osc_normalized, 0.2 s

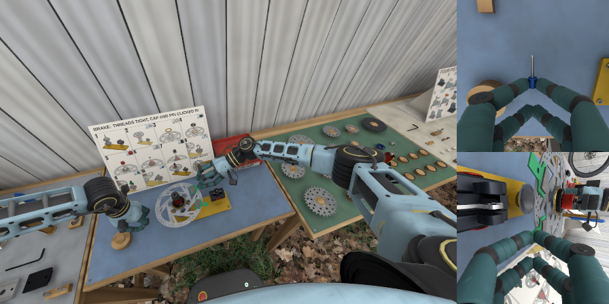R 459 20 870, -16 87 -47, -9 46 88, 0, tips 18 -6 130, 19 7 130, -19 5 130, -19 -5 130. L 372 250 814, 0 0 -100, 11 -99 0, 5, tips 19 10 131, 19 -11 131, -19 -5 130, -19 5 130. Base. Camera 130 -16 1403, 64 -14 -76, -21 -98 0

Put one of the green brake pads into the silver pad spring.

[-0.001, -0.001, 0.018, 0.000, 0.000, 0.000, 1.00, 0.000, 0.041, -0.033, 0.000, -0.051, -0.059, 0.000, -0.050, -0.059, 0.000, 0.050, -0.059, 0.000, 0.000, 0.000, 0.000, 0.000, 0.000, 1.00, 0.000, 0.000, 0.000, 0.000, 0.000, 0.000, 0.000, 0.000, 0.000, 0.000, 0.000, 0.000, 0.000, 0.000, 0.000]
